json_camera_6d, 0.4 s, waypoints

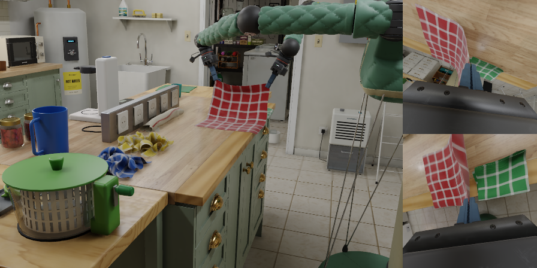R 330 -239 1961, -47 85 22, 32 -7 95, 2. L 73 -289 2051, 32 95 -4, 32 -7 95, 2. Base. Camera 1400, 2 -96 -28
{"right": {"position": [0.330, -0.239, 1.961], "rotation": [-0.820, -0.520, 0.237, 0.319, -0.072, 0.945], "gripper": 0.002}, "left": {"position": [0.073, -0.289, 2.051], "rotation": [-0.892, 0.315, 0.324, 0.318, -0.070, 0.945], "gripper": 0.002}, "base": [0.000, 0.000, 0.000]}

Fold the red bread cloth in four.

{"right": {"position": [0.342, -0.225, 2.005], "rotation": [-0.819, -0.520, 0.242, 0.318, -0.061, 0.946], "gripper": 0.000}, "left": {"position": [0.087, -0.273, 2.096], "rotation": [-0.893, 0.310, 0.326, 0.325, -0.057, 0.944], "gripper": 0.000}, "base": [0.000, 0.000, 0.000]}
